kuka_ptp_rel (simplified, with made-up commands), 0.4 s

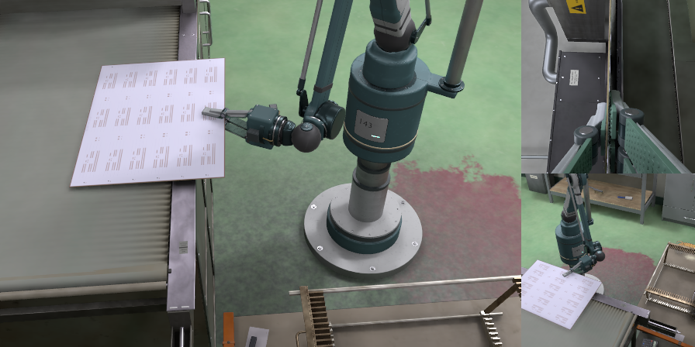R joints 2 33 160 -89 80 -1, 687 -327 1093, 13 -99 -2, -1 2 -100, 1. Torso joints 168. Camera 1762 486 2192, -60 -36 -71, -50 86 -1

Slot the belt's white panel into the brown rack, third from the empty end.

PTP_REL {A1 -2.84, A2 -8.77, A3 -10.13, A4 2.17, A5 3.01, A6 -1.01}
GRIP(0.0)
